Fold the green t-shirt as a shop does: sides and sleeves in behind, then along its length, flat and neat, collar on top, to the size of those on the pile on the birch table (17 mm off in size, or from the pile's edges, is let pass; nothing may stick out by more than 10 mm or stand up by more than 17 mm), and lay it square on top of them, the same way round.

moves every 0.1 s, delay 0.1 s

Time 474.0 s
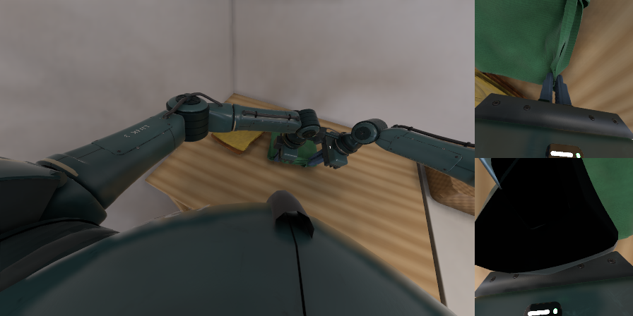C553 R569623341468592520511483598007e622551265 L538622345485597520484518403007e474556320 E514553

R501489503500501499500 L501489504
R501489503500501499500 L501488504499499500500
R500488504500501500500 L500487504
R500487505500501500500 L501487505
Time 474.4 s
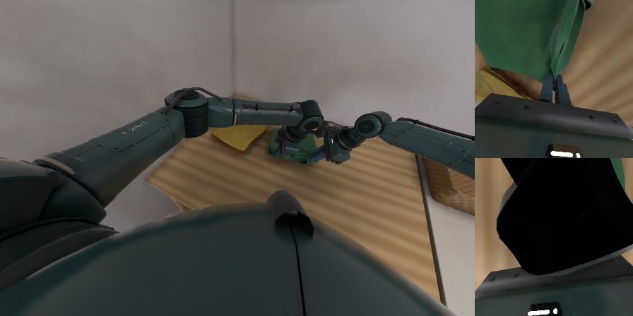C553 R569618342469593520513483598007e622549266 L539617347485597519485517403007e474553320 E514553

R501486505500501500500 L501487505
R501486505500501500500 L501486505
R501486506 L501485506
R501485507501500500500 L501485507501500499500
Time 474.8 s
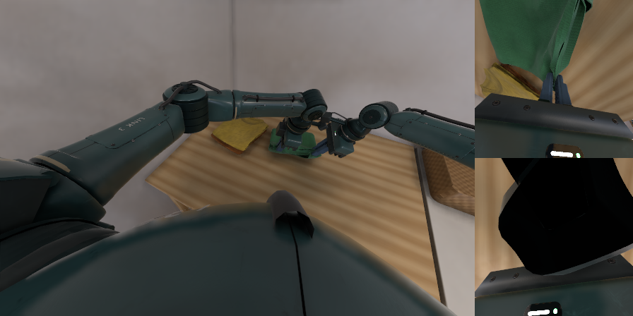C553 R570612344469593521514483597007e622547267 L539611349485597519485517403007e474550321 E514553

R501485506 L501485507
R501484506 L501485507
R501484508e498489505 L501484507
R501484508501500500500e498489505 L501484508501500500500
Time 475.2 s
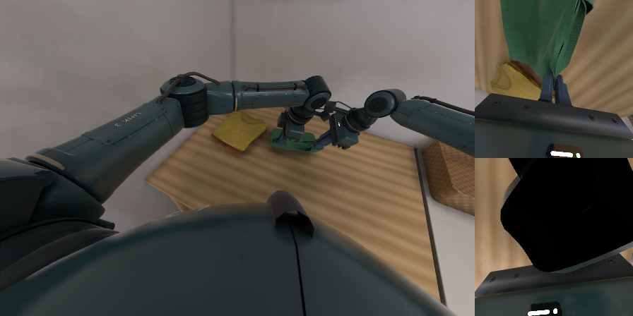C553 R570605347469593522514482597007e621545268 L539604352486597520485518403007e474547321 E514553

R501484508e498493504 L501484508
R501484507 L502484507
R501483507 L502484508
R501483507 L501483508
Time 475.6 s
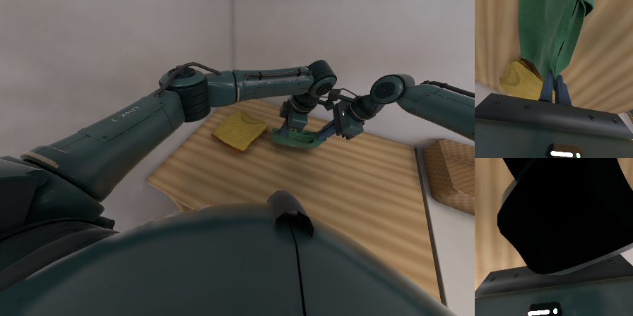C553 R571598350469592522514481597007e620541270 L540597355486597520485518403007e476543321 E514553

R502483507 L501484507
R502484507 L502483508e504488498
R502484507500501500500 L502483508e505488498
R502483508 L502484508e506488498
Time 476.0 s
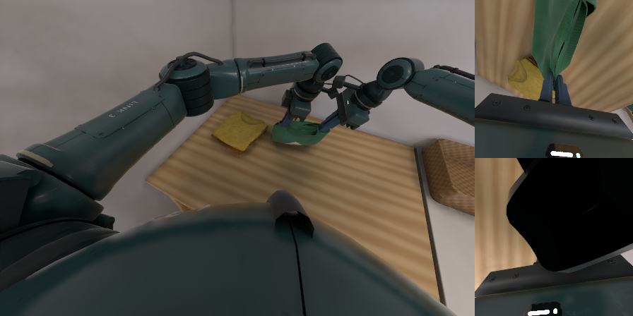C553 R571591353469592522514481597007e619539272 L541590359486597520485518403007e477539321 E514553

R502484507 L502484508e506490497
R502484506 L502484507
R500485505 L501485506501501500500
R499486504500501500500 L500486505
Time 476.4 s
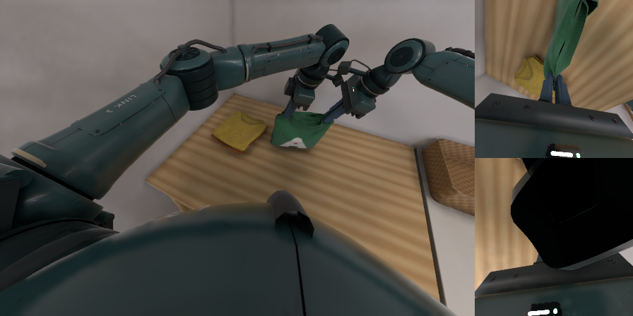C553 R572584356469592523515481597007e617536274 L541583362486597520485518403007e480535320 E514553

R498487503 L499487504
R498488502500501500500 L498488502500501500500
R498489501 L497489502
R497490501500501500500 L496490503499501500500
